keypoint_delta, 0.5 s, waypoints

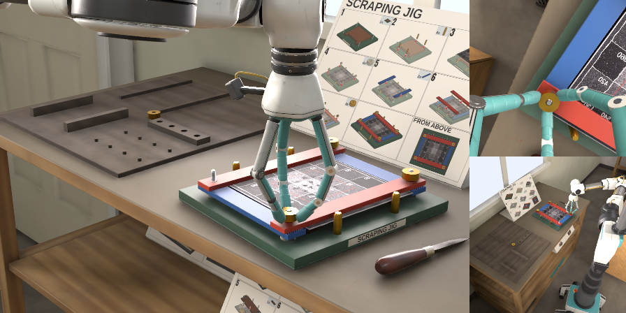R 77 446 946, 0 100 0, 77 0 64, 21, tips 0 -16 199, 17 10 199, -13 7 199. Base. Camera 508, 0 36 93, 100 0 0

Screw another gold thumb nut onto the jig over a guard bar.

R498500503510501541489501460t500515495i487488494m517492493 B500500500
